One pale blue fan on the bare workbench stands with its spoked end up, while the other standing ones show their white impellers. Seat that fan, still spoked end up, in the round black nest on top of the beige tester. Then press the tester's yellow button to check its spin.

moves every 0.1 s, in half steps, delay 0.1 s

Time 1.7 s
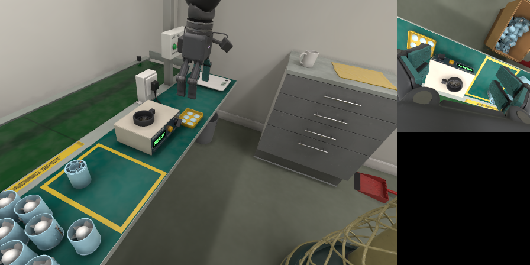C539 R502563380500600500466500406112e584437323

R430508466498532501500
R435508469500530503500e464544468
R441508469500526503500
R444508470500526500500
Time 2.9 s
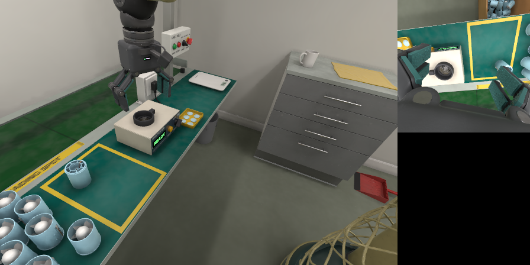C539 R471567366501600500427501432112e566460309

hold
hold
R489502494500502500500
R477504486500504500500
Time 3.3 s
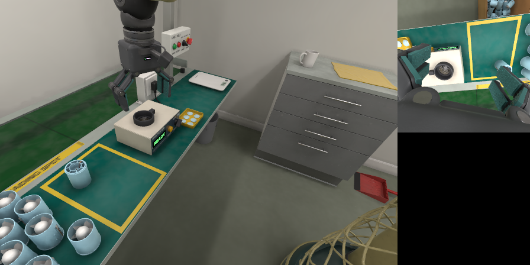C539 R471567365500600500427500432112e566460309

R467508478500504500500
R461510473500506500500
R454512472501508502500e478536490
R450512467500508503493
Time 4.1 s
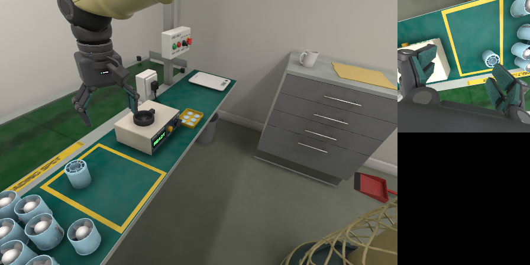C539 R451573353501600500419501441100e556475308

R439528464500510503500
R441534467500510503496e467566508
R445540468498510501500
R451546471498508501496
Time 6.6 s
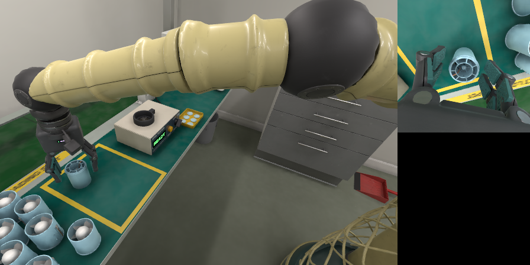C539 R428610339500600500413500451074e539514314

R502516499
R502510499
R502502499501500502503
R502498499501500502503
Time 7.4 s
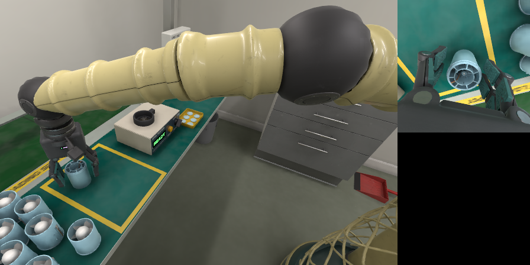C539 R428614339500600500413500451060e539516314

R502498499500500500490
hold
R500500500500500500494
hold
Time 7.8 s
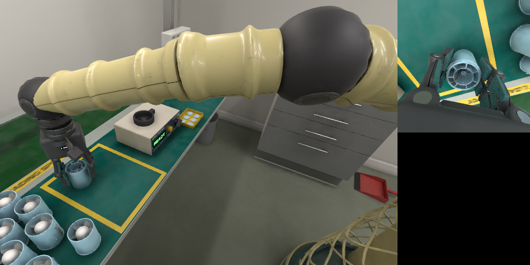C539 R428614339500600500413500451050e539516314

R500500500500500500493
hold
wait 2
R502490499
R502478499
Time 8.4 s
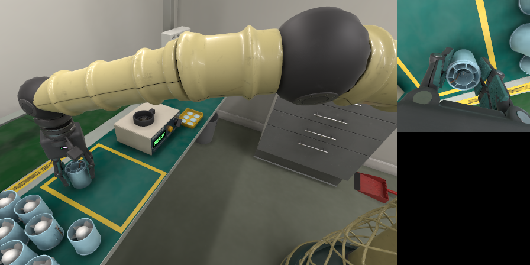C539 R428614339500600500413500451049e539517314

R500468500
R501464502
R503460503
R504456505
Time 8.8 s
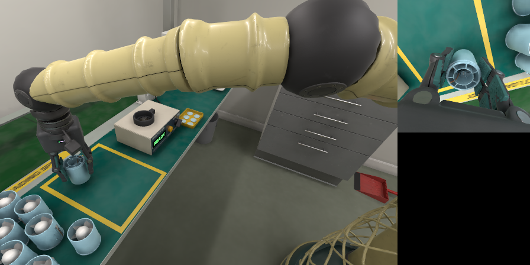C539 R428608339500600500413500451049e540513314

R507452508e508474493
R509450511
R512448516
R514450522
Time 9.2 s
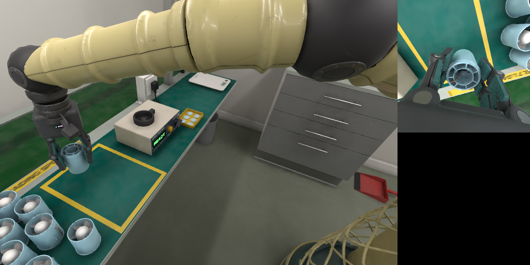C539 R429598341500600500413500451049e542506313

R518450527
R523454533
R526456538
R528460544
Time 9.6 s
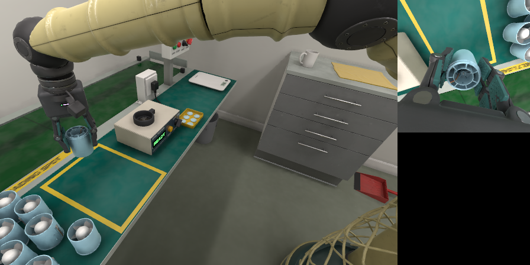C539 R433587347500600500413499451049e544496314

R532466549
R534470550e513466502
R537474550
R537478550
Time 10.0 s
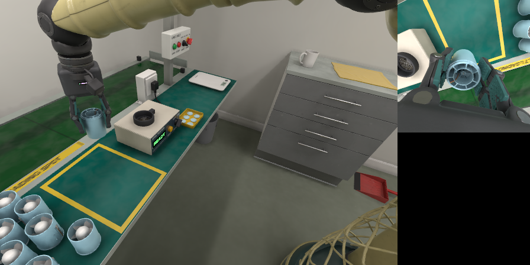C539 R440580358499600500413499451049e547487315

R535482552
R535486552
R534490550
R534492550
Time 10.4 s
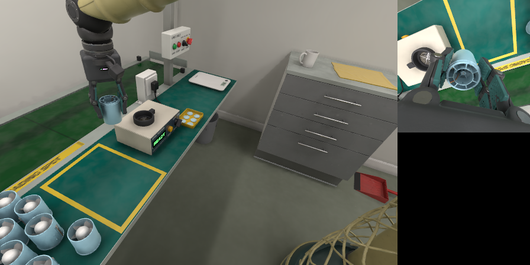C539 R448576369500600499413499451049e550480318

R534496550
R534500547e505488512
R531506544
R527508540
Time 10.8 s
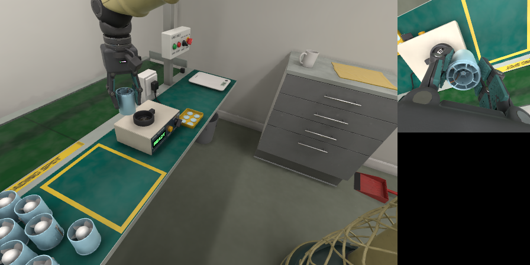C539 R455576381500600500413499451049e552475322

R526510538
R523514533
R520520525
R513522518
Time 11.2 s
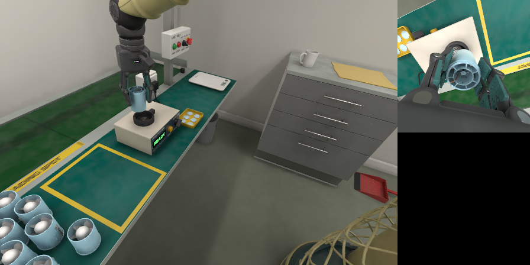C539 R461578389500600500413500451049e552473326

R508522512
R505520506
R504512502
R502502499
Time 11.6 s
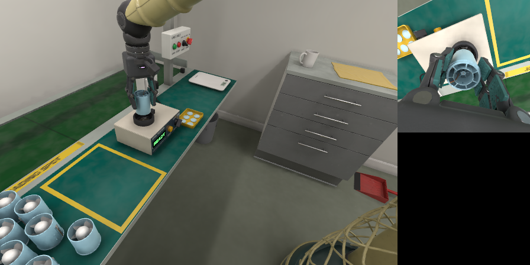C539 R463584392500600500413500451049e551475328

hold
hold
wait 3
R502496499
hold
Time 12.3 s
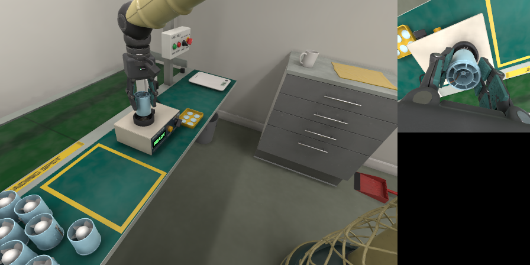C539 R463584392500600500413500451049e551475328

hold
hold
R500502497
R500506497
R500508497
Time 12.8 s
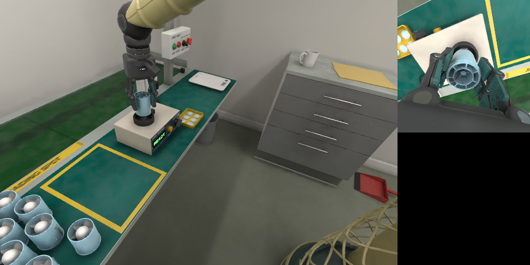C539 R463584392500600500413500451049e551475328

R500510497
R500510497
R500508500
R500508500
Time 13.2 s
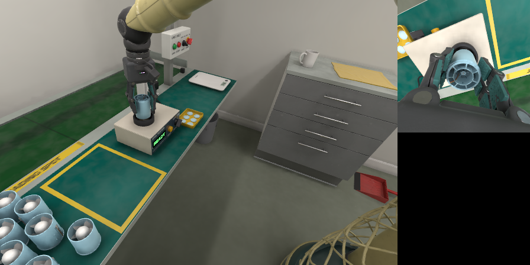C539 R463587392500600500413500451049e550476328

R502510499
R503510500
R503508500e496510493
R502506499
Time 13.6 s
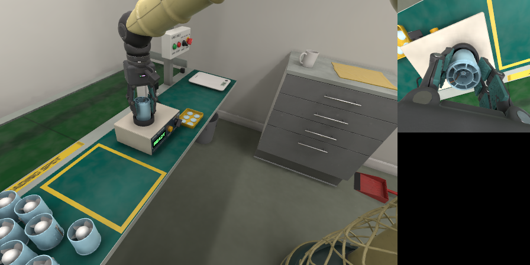C539 R463589392500600500413500451049e550477328

R500506497
R500504500
R500502500
R502502499
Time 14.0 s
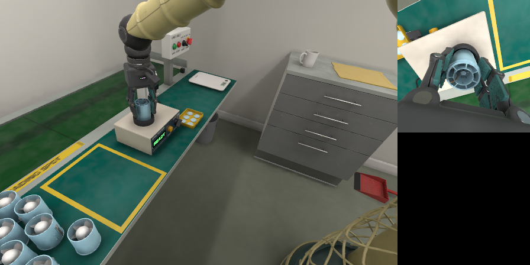C539 R463591392500600500413500451049e549478327

R502502499
R500502500
R500502500
R500502500
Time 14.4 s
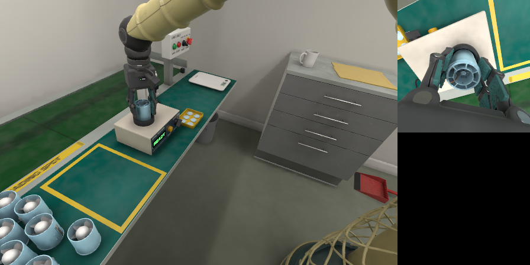C539 R463592392500600500413500451049e549479328

R502502499
R502502499
R502502499
R500502500
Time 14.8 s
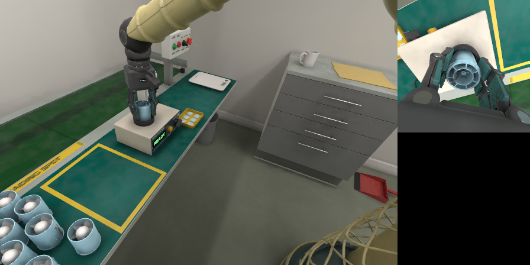C539 R463592392500600500413500451049e548479328

R500502500
R502504499
R502506499
R500500500
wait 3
R502500499
hold
R502500499500500500523
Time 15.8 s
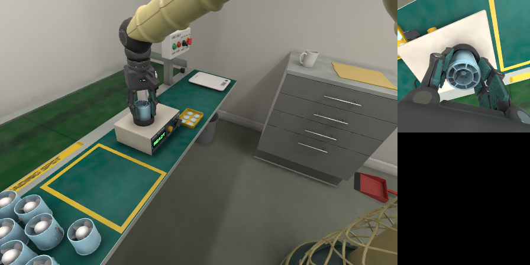C539 R463592392500600500413500451049e548479328

hold
hold
hold
R502494499
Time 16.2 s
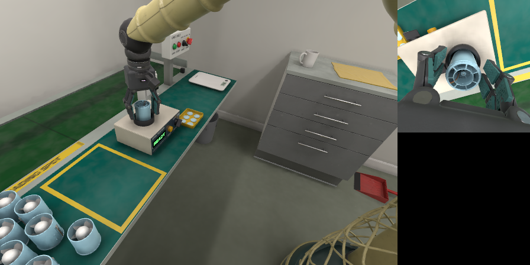C539 R463593392500600500413500451072e548479328

R502484499
R502474499
R502466499
R502464499
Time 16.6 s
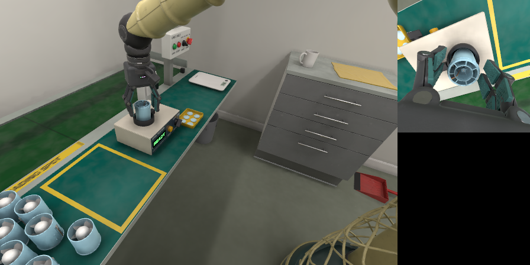C539 R463589392500600500413500451072e549478328

R499462498
R499466498
R502472499
R502480499
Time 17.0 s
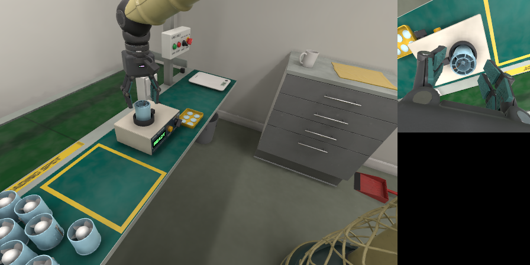C539 R463581392500600500413500451072e551474328

hold
hold
hold
hold
